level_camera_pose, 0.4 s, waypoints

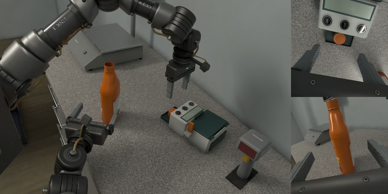R -123 518 591, 19 0 98, 98 0 -19, 110. L 148 532 739, 0 100 0, -72 0 -69, 77. Camera 668, 3 61 79, 100 -5 0
R469630398519500598598500481110 L537633435500600500428500431077

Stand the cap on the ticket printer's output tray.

done
